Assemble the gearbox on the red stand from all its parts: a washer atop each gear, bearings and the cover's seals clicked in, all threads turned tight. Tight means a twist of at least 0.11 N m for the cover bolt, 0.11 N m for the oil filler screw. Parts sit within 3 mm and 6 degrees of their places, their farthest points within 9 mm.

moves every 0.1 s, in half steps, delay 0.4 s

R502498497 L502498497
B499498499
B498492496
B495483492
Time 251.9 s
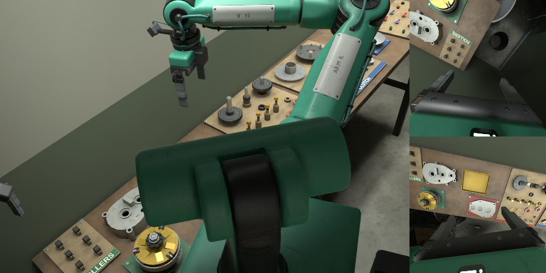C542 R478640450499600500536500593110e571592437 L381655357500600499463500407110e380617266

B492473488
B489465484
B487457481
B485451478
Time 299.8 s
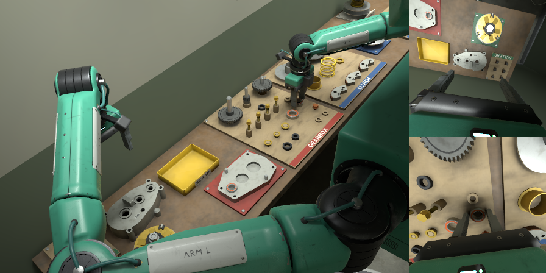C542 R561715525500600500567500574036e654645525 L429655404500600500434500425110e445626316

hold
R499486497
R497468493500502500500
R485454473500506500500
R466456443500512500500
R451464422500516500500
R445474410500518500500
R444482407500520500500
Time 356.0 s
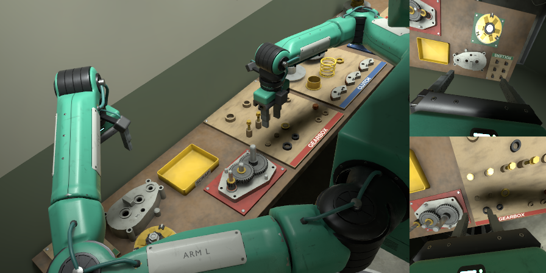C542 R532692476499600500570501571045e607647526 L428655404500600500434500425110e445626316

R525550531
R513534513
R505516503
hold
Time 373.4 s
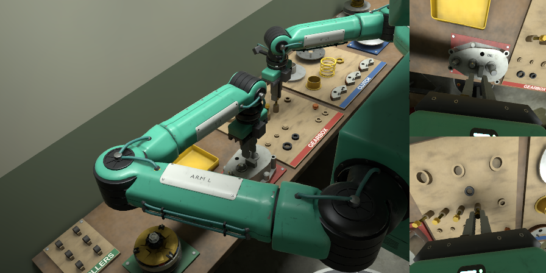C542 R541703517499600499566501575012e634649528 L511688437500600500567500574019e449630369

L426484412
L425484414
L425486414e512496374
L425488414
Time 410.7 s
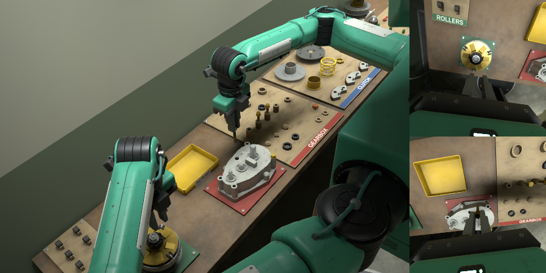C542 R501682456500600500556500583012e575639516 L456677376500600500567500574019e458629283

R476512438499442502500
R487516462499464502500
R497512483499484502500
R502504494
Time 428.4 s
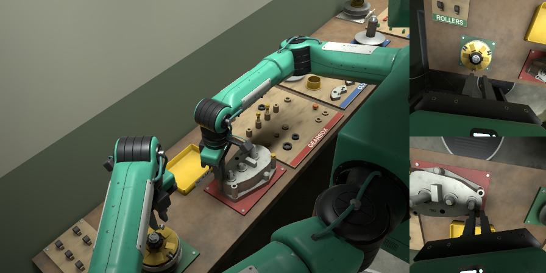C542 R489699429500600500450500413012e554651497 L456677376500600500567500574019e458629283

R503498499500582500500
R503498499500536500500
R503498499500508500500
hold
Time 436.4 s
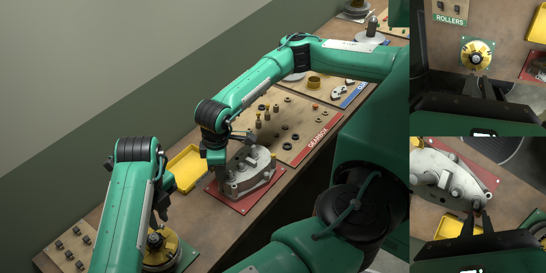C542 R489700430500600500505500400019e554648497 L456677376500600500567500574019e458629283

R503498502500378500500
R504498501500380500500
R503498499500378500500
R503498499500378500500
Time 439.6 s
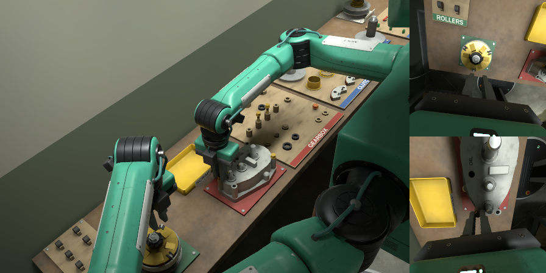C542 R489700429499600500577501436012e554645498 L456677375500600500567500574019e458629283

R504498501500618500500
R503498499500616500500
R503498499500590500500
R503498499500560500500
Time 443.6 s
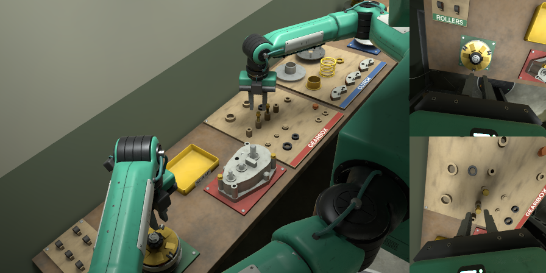C542 R523697498499600500598501480029e612644528 L456677376500600500567500574019e458629283

R502526497
R501520498500500500471
R503510499
hold
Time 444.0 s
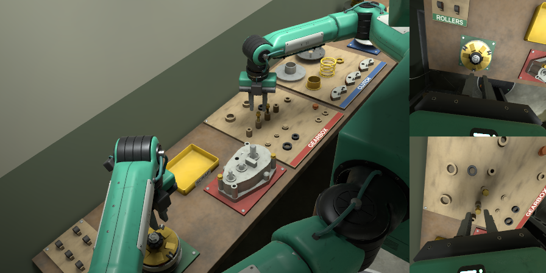C542 R523698498500600500598500479029e612645528 L456677376500600500567500574019e458629283

hold
hold
hold
R503468499
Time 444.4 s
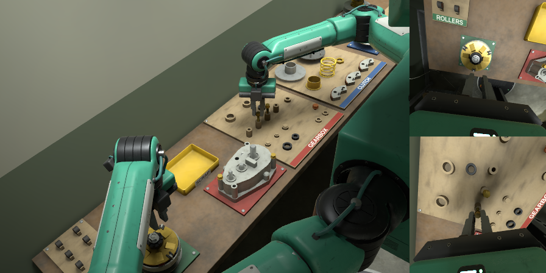C542 R523702497501600500598499480012e611647527 L456677376500600500567500574019e458629283

R501438496500496500500
R493422478502480501500
R486428452500460500500
R480440429500442500500
R474452413500430500500
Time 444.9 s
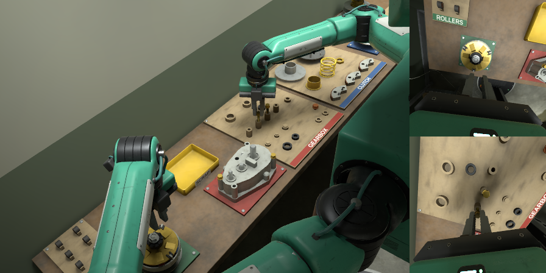C542 R523701497501600500598499480012e612646527 L456677376500600500567500574019e458629283

R471462406500422500500
R471466403497418501500
R472472402498416499500
R472476402500414500500
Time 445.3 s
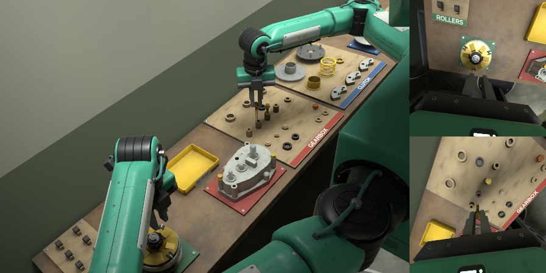C542 R520686489500600501600500505012e605640527 L457677376500600500567500574019e458629283

R470478401499412502500
R471482399497412501500
R473488400498412499500e420490454
R471492399500414500500e421488449
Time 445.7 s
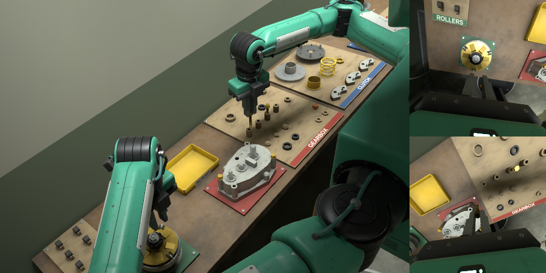C542 R514679469500600500581500559012e589637522 L456677376500600500567500574019e458629283

R471498399499418502500
R472506402499424502500
R476518414499434502500
R480528429499446502500
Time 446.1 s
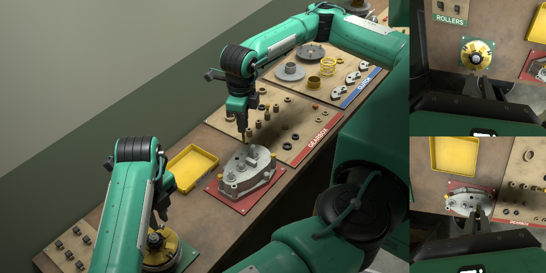C542 R507676448501600500530500595012e572635514 L456677376500600500567500574019e458629283

R490536454500460500500
R497536476500472500500
R500522493
R502508497499496502500
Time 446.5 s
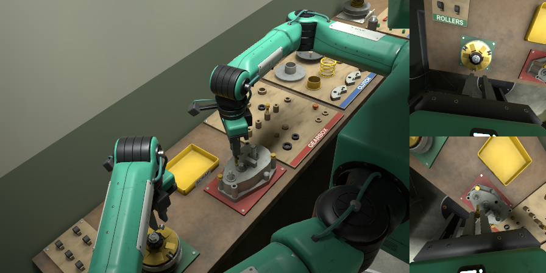C542 R501677428500600500476500597012e557634502 L456677375500600500567500574019e458630283

hold
R504498501
hold
hold
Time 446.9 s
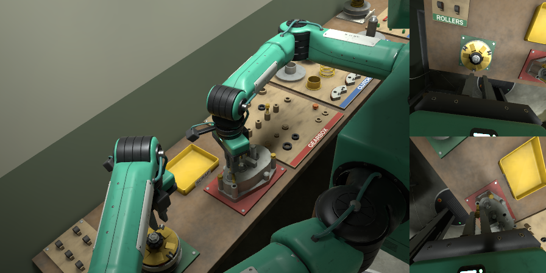C542 R499684421500600500455500589012e552638497 L456677376500600500567500574019e458630283

hold
hold
hold
hold
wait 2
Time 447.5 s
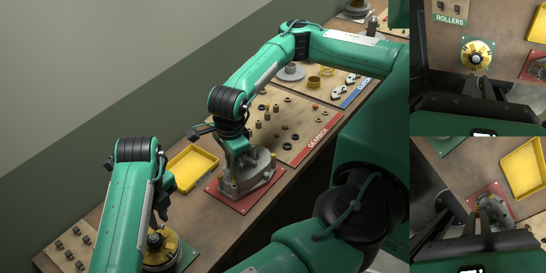C542 R499684421500600500455500589012e552638497 L456677376500600500567500574019e458630283

R502504501
R502512501
R503518499
R503516499
R503510499
R503504499
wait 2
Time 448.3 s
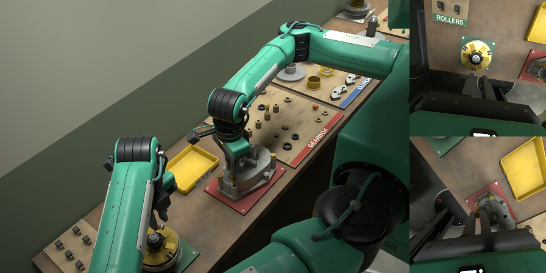C542 R499687421500600500455500589012e552639497 L456677376500600500567500574019e458630283

hold
R503516499
R503532499
R504542501
R503540502
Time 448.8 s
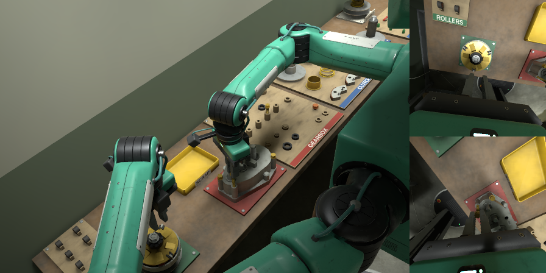C542 R499689421500600500455500589012e553640497 L456677376500600500567500574019e458630283

R503536499
R503528499500508500500
R503514499500548500500
R503504499498592499500
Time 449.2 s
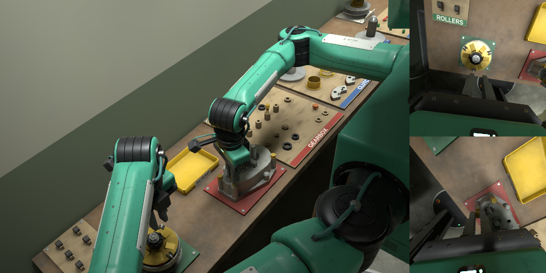C542 R499694421500600500455500589012e553643497 L456677376500600500567500574019e458630283

R503504499498618499500
R503504499500622500500
R503504499500624500500e503528495
R503504499500622500500
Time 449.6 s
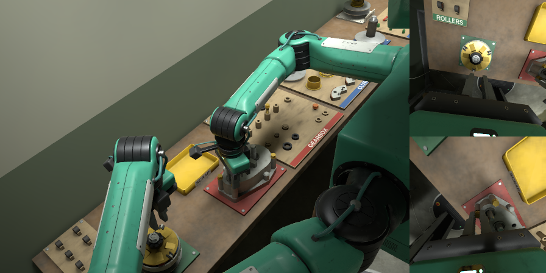C542 R499700421500600501467499594012e553646497 L456677376500600500567500574019e458630283

R503504499500624500500
R503504499500622500500
R503504499500624500500e504532493
R504504501500624500500
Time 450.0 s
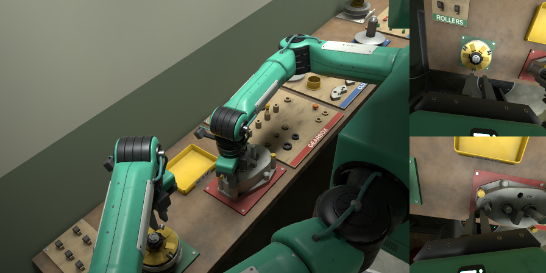C542 R499700421500600500549500587012e554650496 L456677376500600500567500574019e458630283

R504504501500624500500
R504504501500624500500e499504497
R504504501501624498500
R504504501501622498500
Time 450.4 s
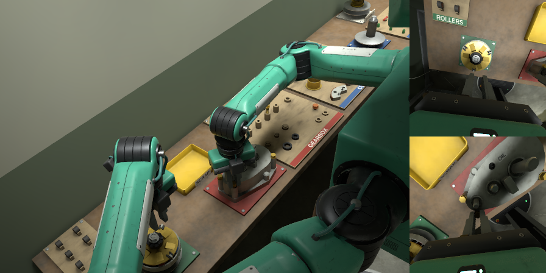C542 R498700421500600500600500508012e555657495 L456677376500600500567500574019e458629283

R504504501500622500500e499506497
R504504501500624500500e498488503
R504504501501624498500
R504504501501624498500
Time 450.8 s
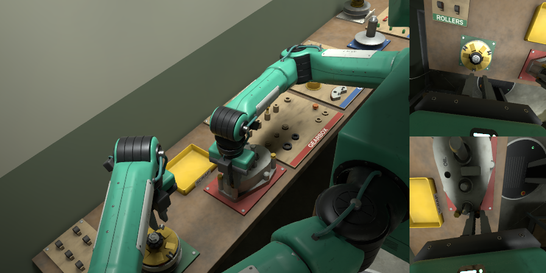C542 R498700421500600500577500437012e555657495 L456677375500600500567500574019e458629283

R506504499500622500500e500498500
R506504499500622500500
R506504499498624499500
R506504499498622499500e499504497
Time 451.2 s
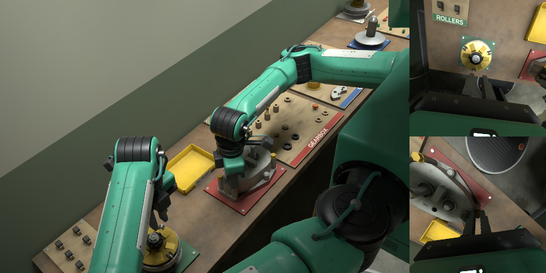C542 R498700421500600500501500400012e555657495 L456677376500600500567500574019e458629283

R506504499499622497500e497492501
R504504498499616497500
R504504498500576500500
hold
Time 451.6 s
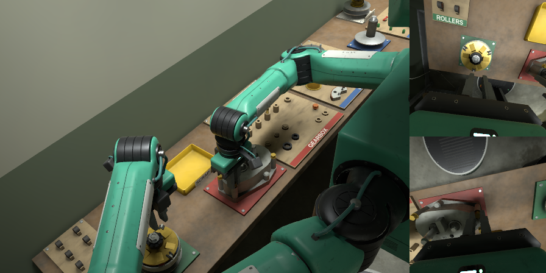C542 R498700421499600500424499435012e555659495 L456677376500600500567500574019e458629283

hold
hold
R503498499
hold
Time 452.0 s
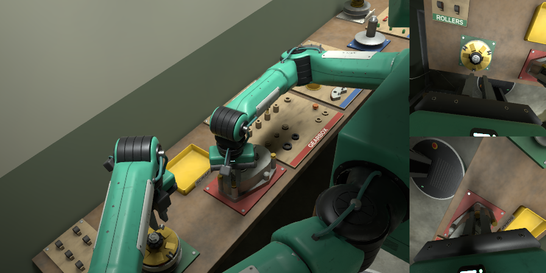C542 R498700421499600500400499504012e555659495 L456677376500600500567500574019e458629283

hold
hold
R503498499500500500510
R503498499500500500507
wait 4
R503498499500482500500
R503494499498438499500
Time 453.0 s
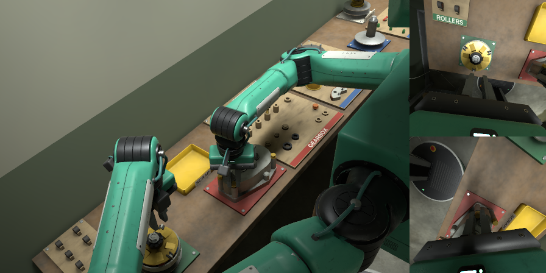C542 R498700421499600500400499506012e555659495 L456677376500600500567500574019e458629283

R503492499498398499500
R502494501500382500500
R502496501499378502500
R503498502499378502500
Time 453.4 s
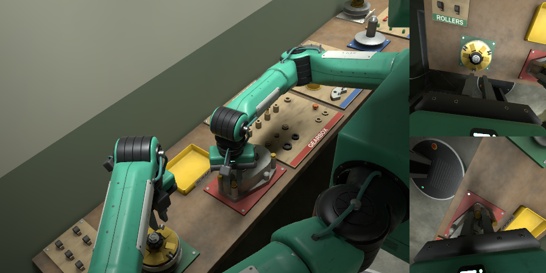C542 R498700421500600500400500496019e555659495 L456677376500600500567500574019e458629283

R503498502499378502500
R503500499500378500500
R503498499500378500500
R503498499499380502500
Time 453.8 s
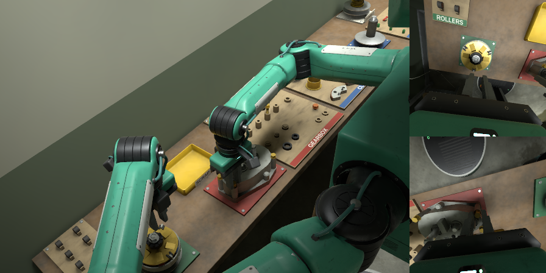C542 R498699421500600500436500423019e554653496 L456677376500600500567500574019e458629283

R504498501499378502500
R503498499500378500500
R502498501500378500500
R502498501500378500500
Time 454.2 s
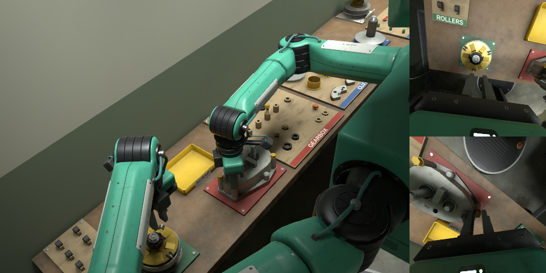C542 R498699421500600500518500402019e553649496 L456677376500600500567500574019e458629283

R502498501497378501500
R503498499497378501500
R504498501500378500500
R503498499500378500500
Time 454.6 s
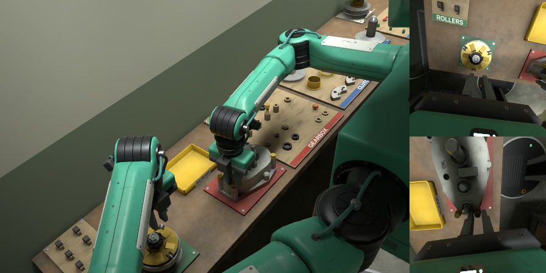C542 R498699421500600501587500450019e553645497 L456677376500600500567500574019e458629283

R503498499500378500500
R503500499499378502500
R504498501499378502500
R503498502498378499500
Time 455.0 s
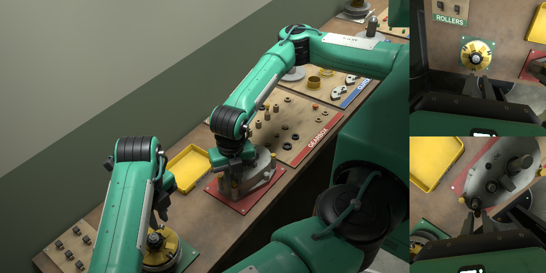C542 R499699421500600500594500535019e553642497 L456677376500600500567500574019e458629283

R502498501500378500500
R501498498500380500500
R503498499500398500481
R503498499500440500500
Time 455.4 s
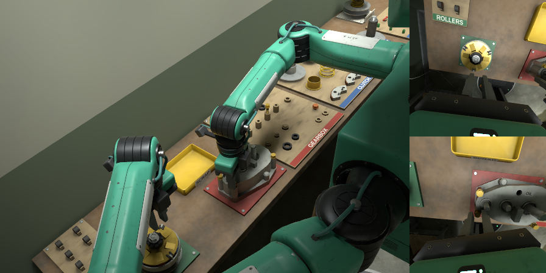C542 R499699421500600500533500594019e553639497 L456677376500600500567500574019e458629283

hold
hold
R503498499500518500500
R503498499500562500500
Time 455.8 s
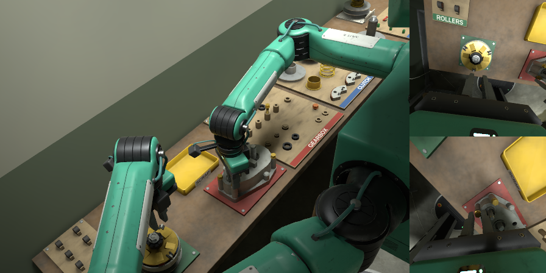C542 R498699421500600500456500590012e552637497 L456677376500600500567500574019e458629283

R503498499500602500500
R503498499500620500500
R503498499500622500500
R503498499500622500500
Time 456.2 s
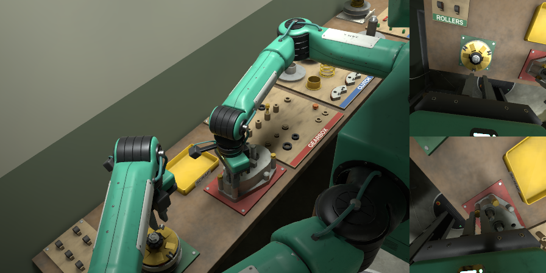C542 R498699421500600500464500593012e552637497 L456677376500600500567500574019e458629283

R503498499501622498500
R503498499501620498500
R503498499503620499500e499518497
R503498499502622501500
